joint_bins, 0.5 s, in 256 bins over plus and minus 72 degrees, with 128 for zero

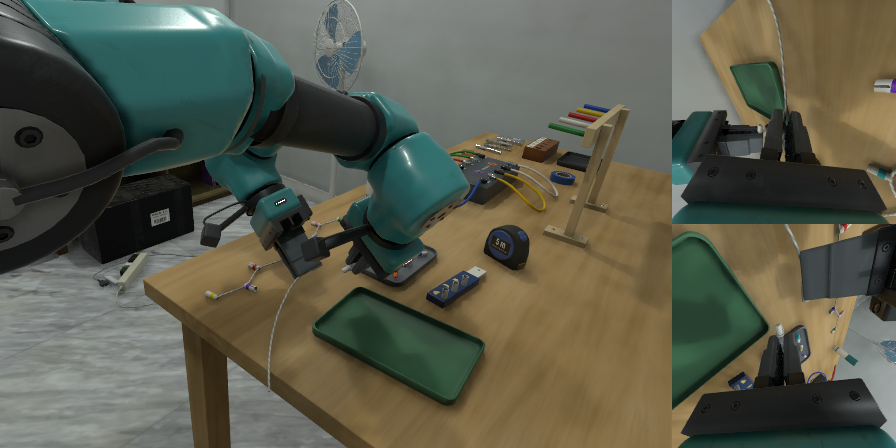R joints -12 75 38 14 57 -2, 858 -1 853, 15 55 -82, -13 83 54, 5. L joints -5 64 62 37 47 -28, 793 50 836, 17 -73 -66, 18 69 -70, 8. Camera 493 -392 1172, 56 70 -45, 80 -59 8

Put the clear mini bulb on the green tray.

129 129 129 93 138 149 11 128 128 128 128 128 128 0
